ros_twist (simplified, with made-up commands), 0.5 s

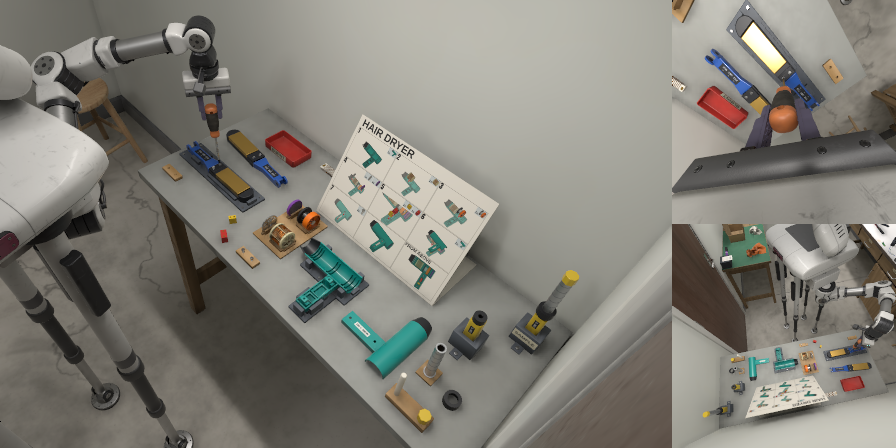R 671 -31 216, 0 0 -100, -69 73 0, 31. Base. Camera -141 -793 1021, 60 27 -75, 48 -87 7

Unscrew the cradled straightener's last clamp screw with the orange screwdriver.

twist: {linear: {x: 0.001, y: 0.000, z: -0.021}, angular: {x: 0.00, y: 0.00, z: -0.05}}
gripper: {position: 0.021}
cmd_vel: {linear: {x: 0.000, y: 0.000}, angular: {z: 0.000}}
